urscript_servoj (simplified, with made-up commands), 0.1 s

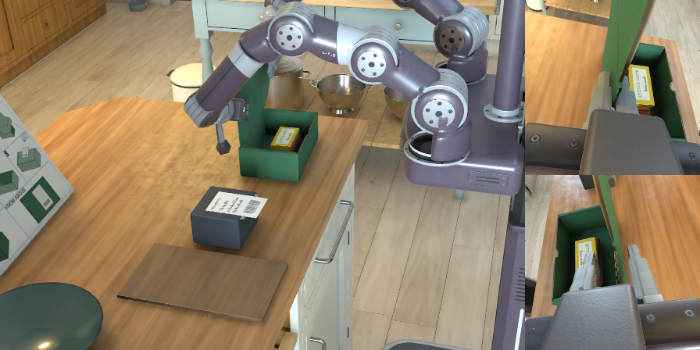R joints 16 53 8 68 -125 -84 49, 544 -142 186, -5 86 -51, 100 3 -3, 36. L joints 5 54 7 78 -112 -76 43, 540 34 166, -3 -90 -43, -100 3 2, 8. Torso joints 793. Base. Camera -78 1601 983, 30 -81 -51, -95 -31 -5
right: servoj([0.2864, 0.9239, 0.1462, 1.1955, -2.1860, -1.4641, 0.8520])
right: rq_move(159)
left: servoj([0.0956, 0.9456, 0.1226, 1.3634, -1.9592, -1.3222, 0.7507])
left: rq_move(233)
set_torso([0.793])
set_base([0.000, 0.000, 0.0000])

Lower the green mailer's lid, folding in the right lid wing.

right: servoj([0.3542, 0.9645, 0.1342, 1.1517, -2.2304, -1.5171, 0.8335])
left: servoj([0.0969, 0.9449, 0.1224, 1.3636, -1.9605, -1.3225, 0.7511])
left: rq_move(254)
set_base([0.000, 0.000, 0.0002])
